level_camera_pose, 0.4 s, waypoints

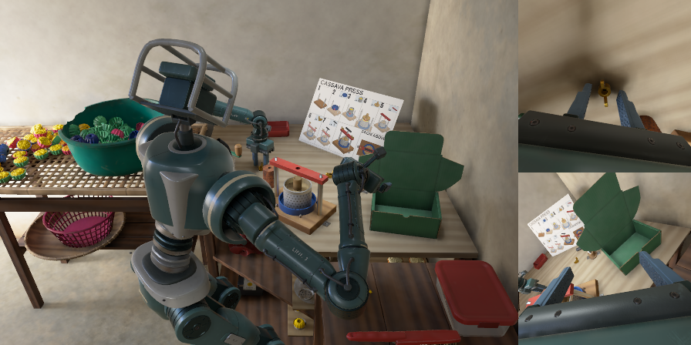R 293 694 1071, 47 48 74, 72 28 -64, 110. L -31 960 1587, 0 100 0, 79 0 -62, 43. Base. Camera 986, -2 53 85, 100 4 0
R573673518547548574572528436110 L492740647500600500579500438043 B500500500

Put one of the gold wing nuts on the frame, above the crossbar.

L492743647500600500579500438043
